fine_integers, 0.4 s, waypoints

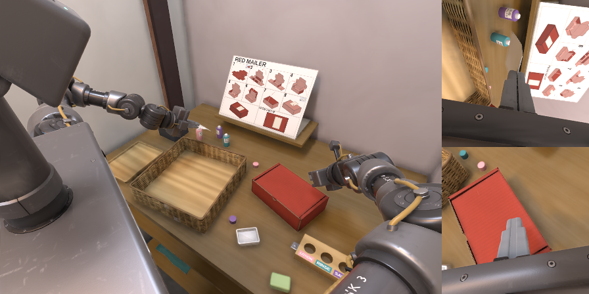R 692 44 151, 20 64 -74, 95 -31 0, 0. L 502 506 204, 83 9 -55, 55 5 83, 0. Base. Camera 132 -267 751, 42 66 -62, 82 -57 -5
69182,4421,15088,-21011,-15223,-8012,0,50224,50576,20426,15553,17193,9306,0,0,0,0

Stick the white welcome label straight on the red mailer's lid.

69281,5543,14366,-21007,-15221,-8017,0,54719,35596,20668,16261,16648,8775,29,-3,0,-1
